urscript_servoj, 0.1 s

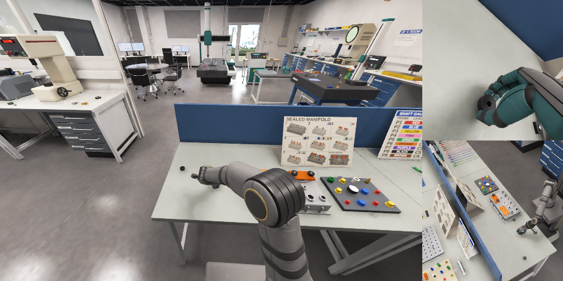R joints -19 25 13 109 -60 44 105, 488 157 15, -1 0 -100, 86 -50 -1, 23, tips 13 21 105, 20 56 105, 5 56 105. Torso joints 510. Base. Camera 27 164 638, 81 4 -59, 5 -100 0
servoj([-0.3396, 0.4385, 0.2287, 1.9089, -1.0510, 0.7639, 1.8358])
rq_move(183)
set_thumb([0.013, 0.021, 0.105])
set_index([0.020, 0.056, 0.105])
set_middle([0.005, 0.056, 0.105])
set_torso([0.510])
set_base([0.000, 0.000, 0.0000])

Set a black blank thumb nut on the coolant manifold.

servoj([-0.3375, 0.4205, 0.2280, 1.9211, -1.0566, 0.7575, 1.8325])
rq_move(236)
set_thumb([0.016, 0.048, 0.095])
set_index([0.018, 0.045, 0.101])
set_middle([0.004, 0.043, 0.100])
set_base([0.000, 0.000, 0.0001])
